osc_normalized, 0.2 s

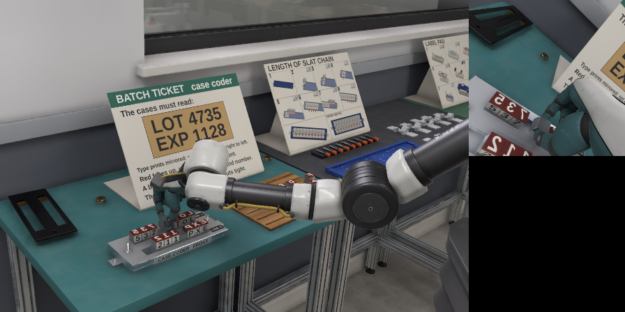R 650 -381 52, 10 -10 -99, 70 -70 14, 6, tips 16 31 124, 16 60 125, 7 45 63, -10 43 56, -22 42 51. Base. Camera 427 636 637, 7 -92 -38, -99 -9 5

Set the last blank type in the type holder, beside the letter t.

[-0.002, -0.007, -0.016, -0.002, -0.008, 0.007, 1.00, 0.000, 0.000, 0.000, 0.000, 0.000, 0.000, 0.000, 0.000, 0.000, 0.000, 0.000, 0.000, 0.000, 0.000, 0.000, 0.000, 0.000, 0.000]
